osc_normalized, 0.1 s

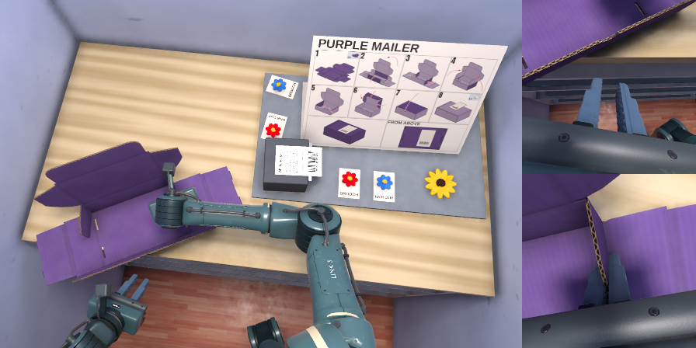R 519 -71 18, 38 -2 -92, -4 -100 0, 3. L 357 77 55, 51 -44 -74, -69 -73 -4, 18. Base. Camera 193 -166 1026, 29 -12 -95, -40 -91 -1

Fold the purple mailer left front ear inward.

[0.000, 0.000, 0.000, 0.000, 0.000, 0.000, 0.99, -0.014, 0.081, -0.032, 0.152, 0.140, -0.067, 0.05, -0.001, 0.001, 0.001]
